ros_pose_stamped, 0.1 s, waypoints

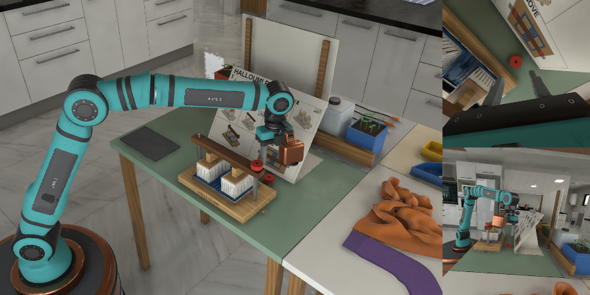R 845 -256 113, 0 -1 -100, 100 -7 0, 53. Camera 242 -1135 913, 35 73 -59, 90 -43 0
pose: {position: {x: 0.8452, y: -0.2561, z: 0.1128}, orientation: {x: 0.732, y: 0.681, z: -0.003, w: 0.001}}
gripper: {position: 0.0525}

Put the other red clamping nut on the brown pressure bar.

pose: {position: {x: 0.8472, y: -0.2475, z: 0.0591}, orientation: {x: 0.704, y: 0.711, z: 0.003, w: 0.001}}
